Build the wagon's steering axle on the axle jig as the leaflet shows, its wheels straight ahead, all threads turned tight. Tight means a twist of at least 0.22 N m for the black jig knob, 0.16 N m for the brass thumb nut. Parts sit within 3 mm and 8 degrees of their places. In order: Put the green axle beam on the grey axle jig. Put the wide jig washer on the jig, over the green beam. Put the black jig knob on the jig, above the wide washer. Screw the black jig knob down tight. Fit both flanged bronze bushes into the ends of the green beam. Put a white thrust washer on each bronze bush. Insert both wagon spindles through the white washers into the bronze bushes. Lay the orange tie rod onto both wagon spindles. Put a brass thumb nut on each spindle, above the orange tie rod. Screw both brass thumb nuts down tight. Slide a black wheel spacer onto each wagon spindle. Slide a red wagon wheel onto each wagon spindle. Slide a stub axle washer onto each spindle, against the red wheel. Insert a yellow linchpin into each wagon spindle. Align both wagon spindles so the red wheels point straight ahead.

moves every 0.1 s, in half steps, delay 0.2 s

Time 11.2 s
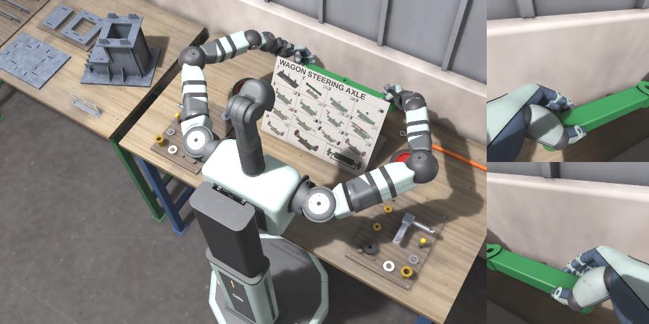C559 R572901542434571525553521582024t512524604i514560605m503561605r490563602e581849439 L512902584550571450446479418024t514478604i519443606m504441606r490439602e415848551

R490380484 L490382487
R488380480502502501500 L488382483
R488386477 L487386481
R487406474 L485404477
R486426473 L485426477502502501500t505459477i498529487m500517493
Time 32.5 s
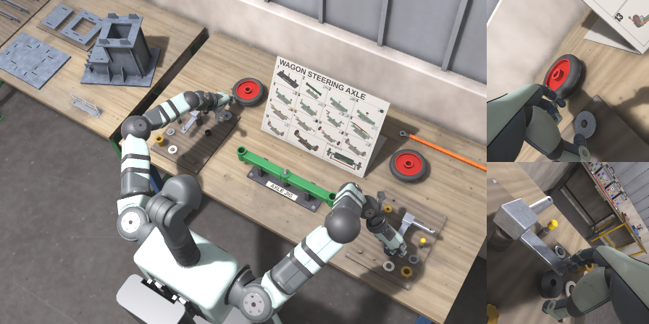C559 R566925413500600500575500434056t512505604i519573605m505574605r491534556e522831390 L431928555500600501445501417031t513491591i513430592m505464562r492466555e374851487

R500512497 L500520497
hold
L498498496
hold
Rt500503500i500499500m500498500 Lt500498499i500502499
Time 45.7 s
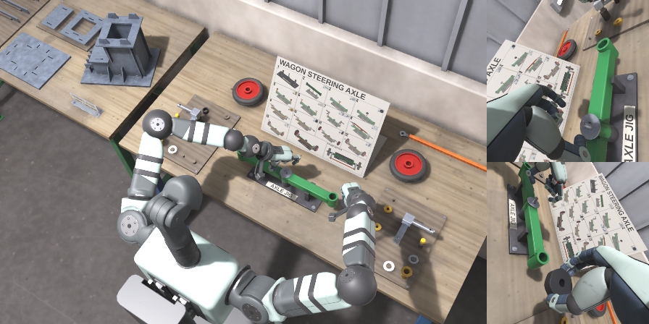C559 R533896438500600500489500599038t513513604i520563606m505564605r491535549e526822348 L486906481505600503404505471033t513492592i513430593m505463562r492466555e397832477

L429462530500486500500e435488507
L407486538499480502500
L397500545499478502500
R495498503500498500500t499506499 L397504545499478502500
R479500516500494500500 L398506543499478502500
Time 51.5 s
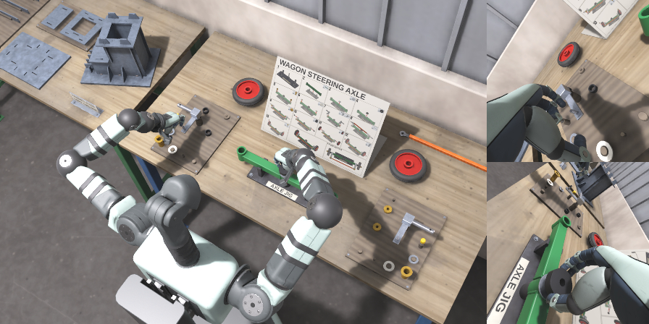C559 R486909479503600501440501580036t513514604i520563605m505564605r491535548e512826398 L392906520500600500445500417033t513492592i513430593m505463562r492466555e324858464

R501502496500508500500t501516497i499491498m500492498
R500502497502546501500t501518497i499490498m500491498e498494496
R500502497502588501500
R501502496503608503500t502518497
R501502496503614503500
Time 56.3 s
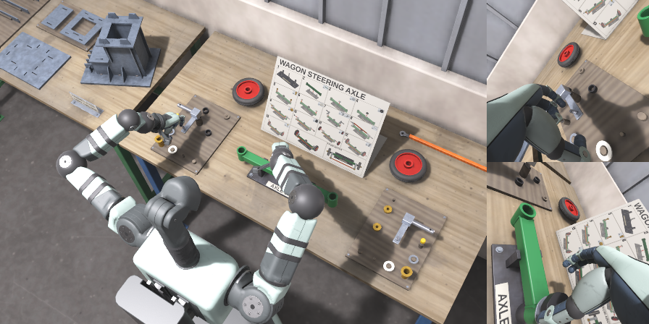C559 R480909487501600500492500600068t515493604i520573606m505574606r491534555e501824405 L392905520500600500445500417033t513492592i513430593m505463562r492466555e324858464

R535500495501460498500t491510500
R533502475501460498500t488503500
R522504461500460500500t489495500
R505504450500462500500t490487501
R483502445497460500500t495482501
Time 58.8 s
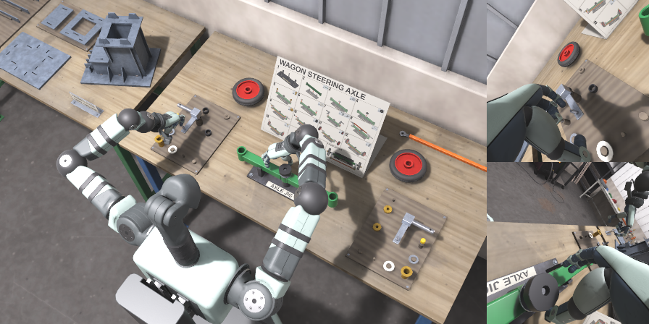C559 R481910483500600500401500512062t506499603i520573606m505574606r491534555e505839413 L392906521500600499445500417033t513492592i513430593m505463562r492466555e324858464

R468498466500482500500t507506501
R462498487500492500500t504508501
R461498507t501510501
R468500523t498511500
R479500535t494510500
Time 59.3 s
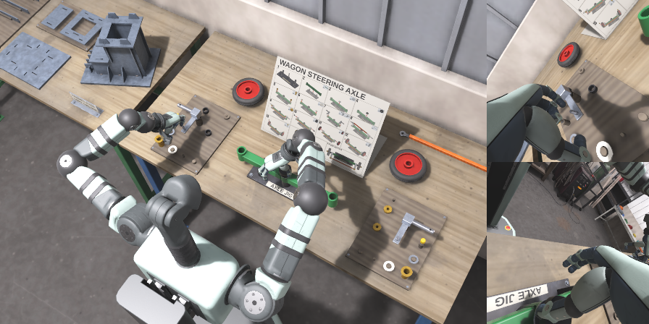C559 R477910473500600500401500489064t518497604i520573606m505574606r491534555e503835412 L392905520500600500445500417033t513492592i513430593m505463562r492466555e324858464

R500500538t490506500
R518500538t488500500
R534502525t489495500
R542502508t491490500
R543502488t495487500
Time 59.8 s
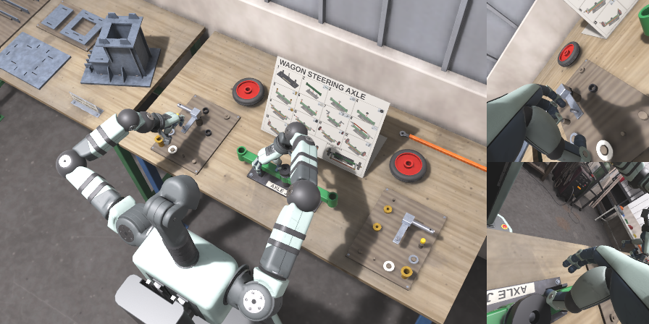C559 R473910481500600500401500489045t517517604i520573606m505574606r491534555e500841417 L392906520500600500445500417033t513492592i513430593m505463562r492466555e324858464

R534500471t500485500
R519500461t505486501
R501498454t510492501
R482498462t512498501
R467498474t512503501
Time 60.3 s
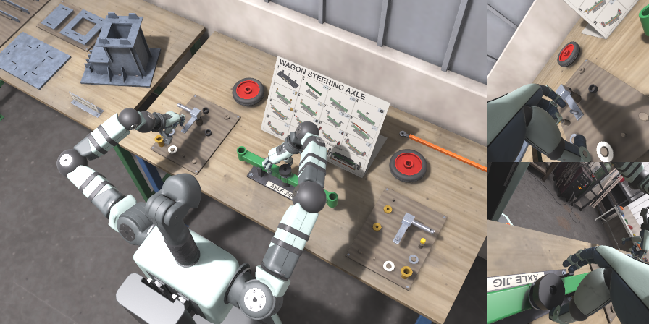C559 R482910479500600500401500488060t502501603i520573606m505574606r491534555e504841415 L392906521500600499445500417033t513492592i513430593m505463562r492466555e324858464

R461498491500500500500t508506501
R460498508t503508501
R467500522t499510501
R475498534t495513501
R488498540t491516501
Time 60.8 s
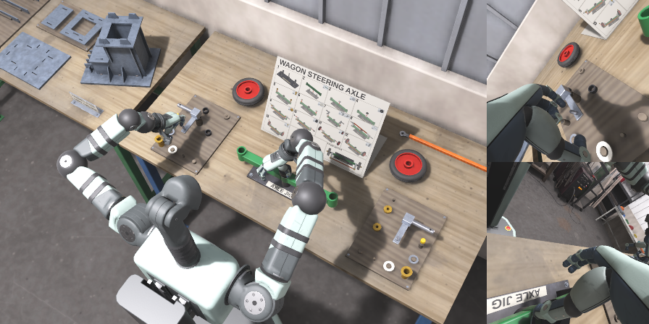C559 R476910474500600499401500489066t522495604i520573606m505574606r491534555e502836413 L392905520500600500445500417033t513492592i513430593m505463562r492466555e324858464

R503500541t486518502
R515500535t480519502
R524498525t474517502
R528498510t469515502
R525498497t466510502
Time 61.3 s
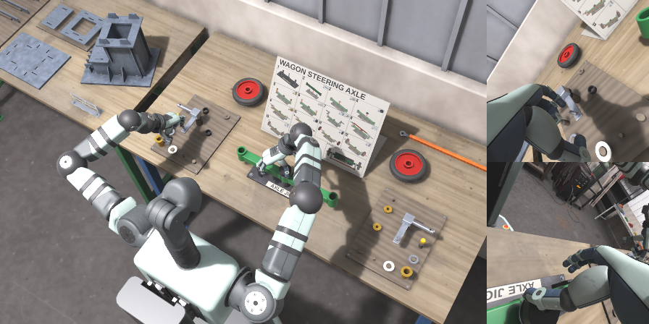C559 R477911479500600498400500490059t541502601i520573606m505574606r491534555e501843417 L393905519500600500445500417033t513492592i513430593m505463562r492466555e324858464

R527498496t464505501
R532500502t466500500
R528500510t469495500
R514500514t471492499
R501502506t480497496
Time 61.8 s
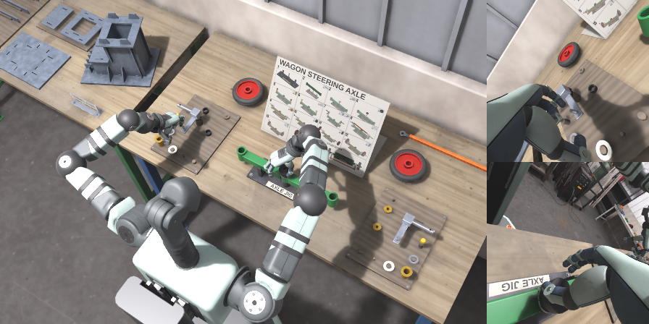C559 R484911477500600499401500490043t526518603i520573606m505574606r491534555e504842415 L392905520500600500445500417033t513492592i513430593m505463562r492466555e324858464

Rt500494500
Rt512494502
R501496493t517495503
hold
R504498495t506499501
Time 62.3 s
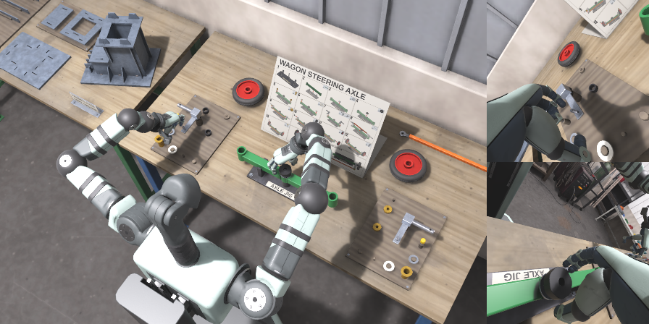C559 R486911479500600500401500489053t500508602i520573606m505574606r491534555e505843415 L392906520500600500445500417033t513492592i513430593m505463562r492466555e324858464

R505496491
hold
hold
hold
hold
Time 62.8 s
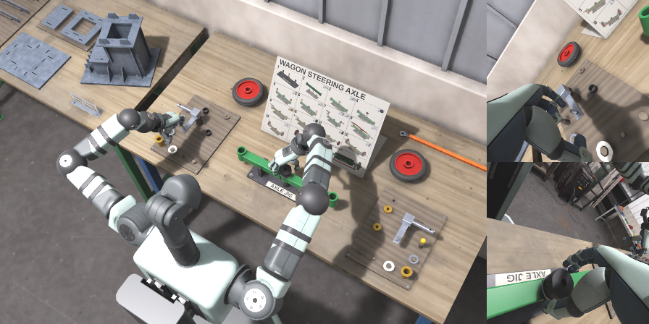C559 R486910478500600500401500489056t512505604i520573606m505574606r491534555e505842414 L392906520500600499445500417033t513492592i513430593m505463562r492466555e324858464

Rt500502500m500498500
R501498496t500505500i500497500m500495500
hold
Rt500505500m500495500
Rt500504500i500497500m500495500
Rt500504500i500497500m500495500
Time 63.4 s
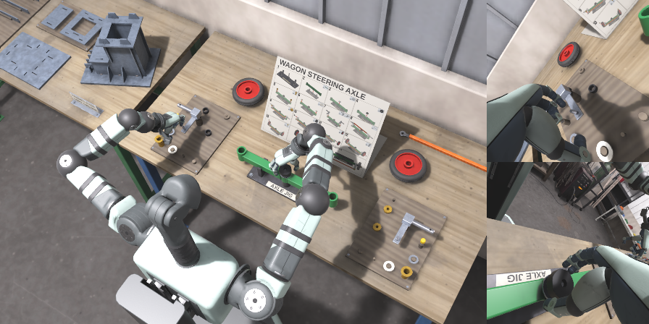C559 R487910478500600500401500489050t513508605i520572606m505570606r491534555e505842414 L392906520500600500445500417033t513492592i513430593m505463562r492466555e324858464

Rt500504500i500497500m500494500
Rt500504500i500496500m500499500
Rt500504500i500495500
Rt500504500i500494499
Rt500504500i500494499
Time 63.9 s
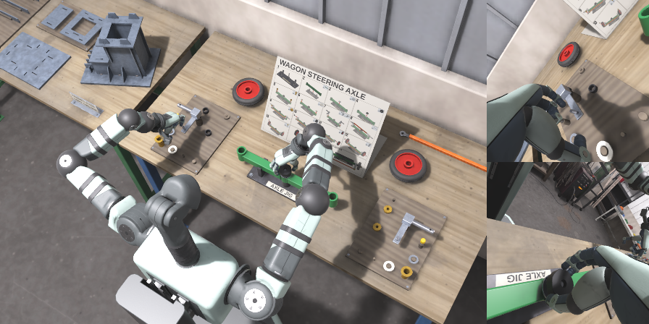C559 R486910478500600500401500489040t513514605i520568606m505566606r491534555e505842414 L392906520500600500445500417033t513492592i513430593m505463562r492466555e324858464

Rt500499500i500498500
Rt500506499i499496500m500494499r500500499
Rt501514497i499493499m500491498r500500497
R500498497500510500500t501519495i499490498m500489497
R501498498500542500500
R501498498502576501500t501519495i499490498m500489497r500500498e531450453
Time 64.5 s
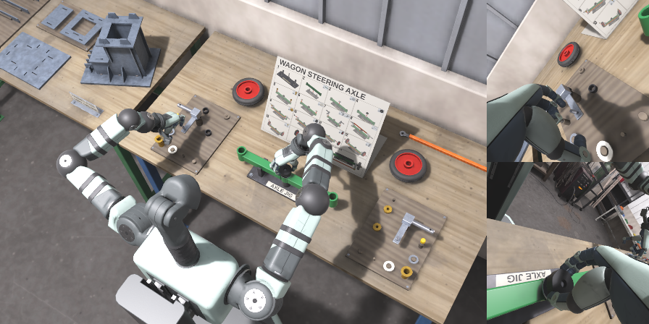C559 R486910478500600500401500489034t513517604i520562606m505565606r491534554e505842414 L392906520500600500445500417033t513492592i513430593m505463562r492466555e324858464

R503496497502594501500t501518496r500500498
R503496497500588500500r500500498
R504496498500556500500i498489498m499488497r500500498
hold
Rt503517496r500501498
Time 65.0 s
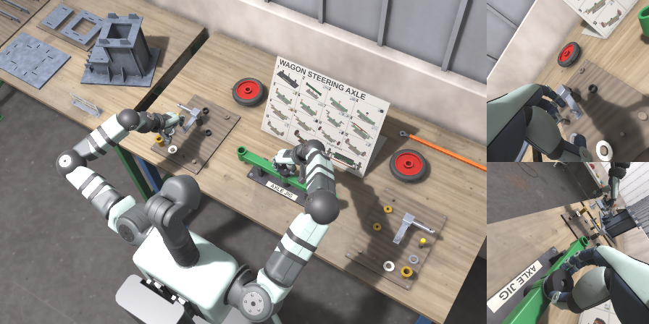C559 R486910478500600500414500552033t512518604i521562605m506566606r491534551e511831404 L392906520500600500445500417033t513492592i513430593m505463562r492466555e324858464

hold
R506496499500506500500t503522494i498487497m499486496r500501498
R504496498500522500500t504531488i497482495m499481493
R504496498501534498500t504532487i497481494m499480493r500501499
R506496499503526500500t504533487i497480494m499479493r500501499
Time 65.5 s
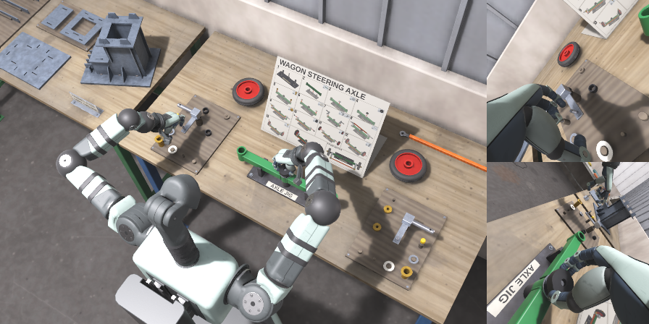C559 R486911478500600499418500557033t513519604i521562606m505566606r491535548e512830402 L392906520500600500445500417033t513492592i513430593m505463562r492466555e324858464

hold
R506496499500504500500
hold
hold
R506496499500520500500
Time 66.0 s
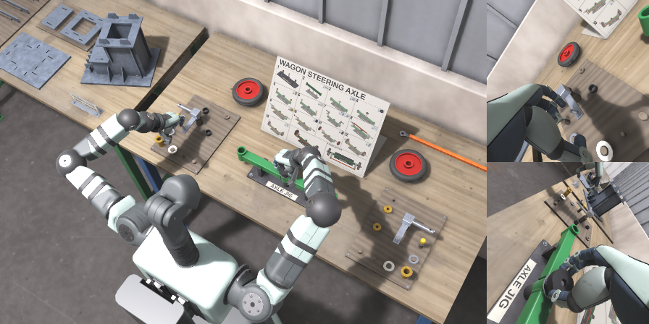C559 R486911478500600500427500569032t513519604i521562605m505565606r491536547e512828400 L392906520500600500445500417033t513492592i513430593m505463562r492466555e324858464

R507496498502536501500
R507496498503530500500
hold
hold
hold
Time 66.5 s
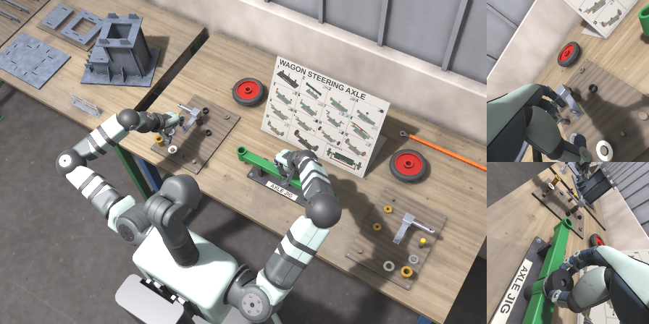C559 R486911478500600500440500580032t513519604i521562605m505566606r491536547e512826398 L392906520500600500445500417033t513492592i513430593m505463562r492466555e324858464

R508496499500522500500
R508496499500538500500
R508496499500532500500
hold
hold
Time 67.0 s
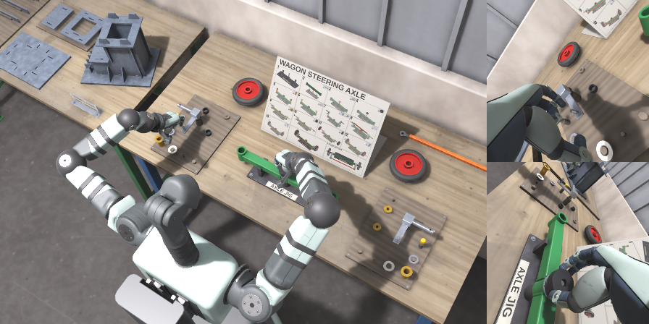C559 R485911478500600500452500588032t512519604i522562605m505566606r491536547e511824398 L392906520500600500445500417033t513492592i513430593m505463562r492466555e324858464

hold
Rt503518495i498490498m500489497
Rt499500500i499500500m500499500
Rt500499500i500501500m500501500
hold
R508496499501502498500t500499500i499500500m499500500
Ri499500500m499500500
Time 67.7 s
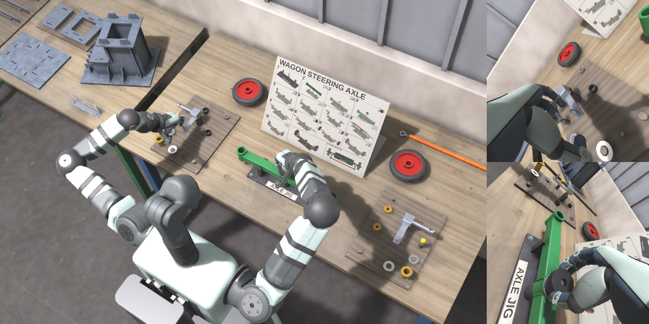C559 R486910478500600500455500589036t511518605i522564606m506568606r491536547e511824398 L392906520500600500445500417033t513492592i513430593m505463562r492466555e324858464

Rt500495500i499503500m499504500
Rt501491499i498506499m500507499r500499504
Rt501489500i498510499m500510499r500498505
Rt501491500i497510499m500507499r500498506
Ri498506500m500502500r500499505
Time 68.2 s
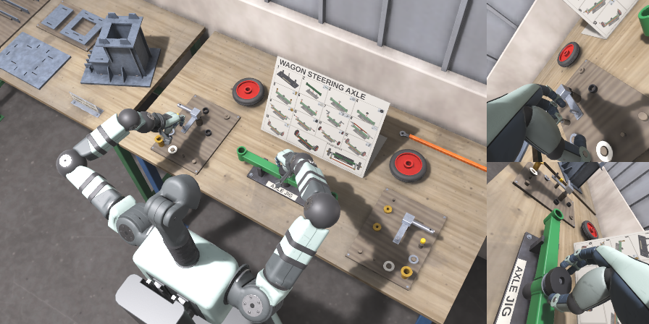C559 R486910478500600500455500590044t511513604i523569606m505572606r491536548e511824397 L392906520500600500445500417033t513492592i513430593m505463562r492466555e324858464

Ri499499500m500498500
Rm500497500
Rm500497500r500500501
Rm500497500
Rm500498500
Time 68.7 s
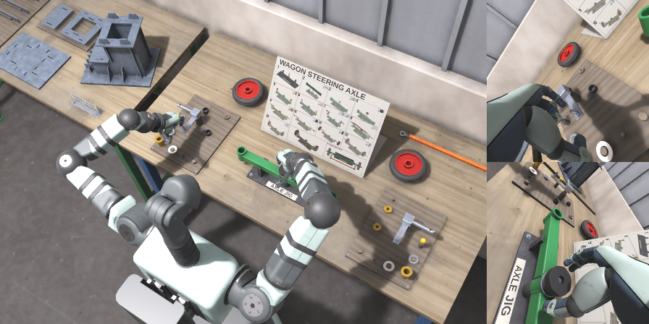C559 R487910478500600500456500590058t512505604i520575605m505576605r491534555e511823397 L392906520500600500445500417033t513492592i513430593m505463562r492466555e324858464

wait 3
R498500496
hold
hold
R500498497
hold
hold
Lt500501503i500497504m500500504
Lt501506509i502491510m499496519
Lt501512511i503485511m499480535
